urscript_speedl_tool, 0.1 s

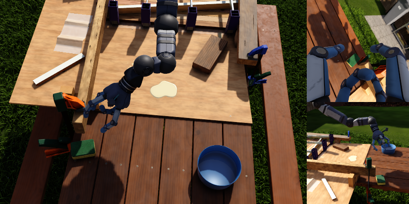R -166 1110 646, -63 67 -40, -40 15 90, 92, tips 0 -55 146, 51 0 147, 0 53 146, 21 0 94. Base. Camera 1381, 2 84 54, 100 -2 0

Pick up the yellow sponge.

speedl(in_tool([-0.060, 0.016, 0.055, 0.00, 0.00, 0.00]), a=5)
rq_move(99)
set_thumb([0.000, 0.000, 0.000])
set_index([0.000, 0.000, 0.000])
set_middle([0.000, 0.000, 0.000])
set_ring([0.000, 0.000, 0.000])
set_base([0.000, 0.000, 0.00])
